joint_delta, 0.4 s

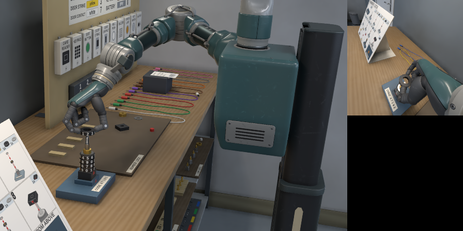R joints 104 49 -109 124 82 -36 50, 433 19 155, -22 31 -92, 79 61 2, 20, tips 17 22 107, 17 70 108, 7 45 62, -10 42 56, -22 42 51. Torso joints 641. Base. Camera 16 1088 605, 17 -93 -32, -98 -20 6

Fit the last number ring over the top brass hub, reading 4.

R455497486495434522521485t500505498i501494498m500500500r500500500l500500500 B500500500
